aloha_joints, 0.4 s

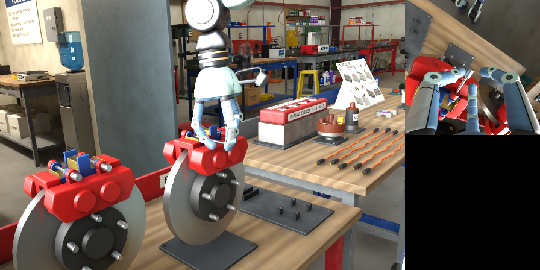R joints -32 13 105 -2 61 -64, 346 234 1027, -12 -1 -99, -12 99 0, 32, tips 0 -24 147, 20 12 146, -21 12 146. Torso joints 262. Base. Camera -156 696 1226, 75 -61 -26, -64 -77 -5
[-0.565, 0.223, 1.832, -0.034, 1.066, -1.113, 0.22, 0.000, -0.024, 0.147, 0.020, 0.012, 0.146, -0.021, 0.012, 0.146, 0.262, 0.000, 0.000, 0.000]

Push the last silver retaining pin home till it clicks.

[-0.601, 0.155, 1.936, -0.078, 0.974, -1.125, 0.22, 0.000, -0.025, 0.147, 0.021, 0.012, 0.146, -0.020, 0.012, 0.147, 0.262, 0.000, 0.000, 0.000]
